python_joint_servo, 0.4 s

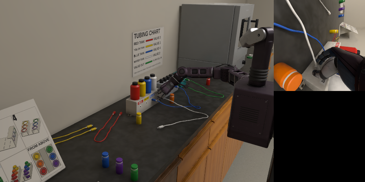R joints 84 57 -91 72 117 -46 -105, 622 -297 54, 65 -13 -75, 0 99 -17, 24, tips 13 21 105, 20 58 106, 5 58 106, -8 34 56, -18 33 50. Torso joints 705. Base. Camera -102 1035 653, 53 -77 -35, -83 -56 1
arm.servo_j([1.473, 1.000, -1.582, 1.264, 2.037, -0.804, -1.829])
arm.gripper.move(0.024)
arm.move_thumb(0.013, 0.021, 0.105)
arm.move_index(0.020, 0.058, 0.106)
arm.move_middle(0.005, 0.058, 0.106)
arm.move_ring(-0.008, 0.034, 0.056)
arm.move_little(-0.018, 0.033, 0.050)
torso.move(0.705)
base.move(0.000, 0.000, 0.000)

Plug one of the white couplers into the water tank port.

arm.gripper.move(0.009)
arm.move_thumb(0.013, 0.029, 0.105)
arm.move_index(0.020, 0.049, 0.106)
arm.move_middle(0.005, 0.049, 0.106)
arm.move_little(-0.018, 0.033, 0.051)
